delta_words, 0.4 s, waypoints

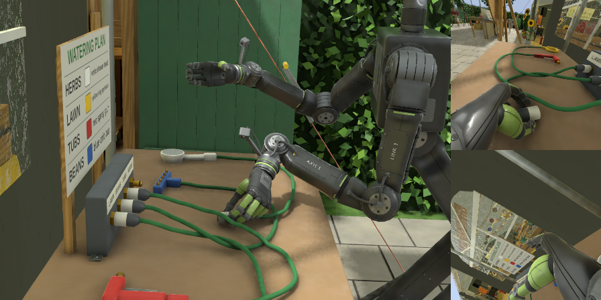R -40 290 1825, -14 -16 -98, -99 3 14, 96, tips 15 -12 123, 21 106 124, 4 106 125, -13 107 122, -28 104 102. L 28 577 1392, -67 73 -16, -24 0 97, 32, tips 15 -24 124, 24 -72 126, 6 -71 125, -10 -40 66, -21 -39 59. Camera 600, 1 28 96, 100 -3 0

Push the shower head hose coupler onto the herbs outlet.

R right 0 tipaway 0 L left 2 down 5 near 1 tipaway 0 close 21t500494501i500507500m500508500r500500501l500500501
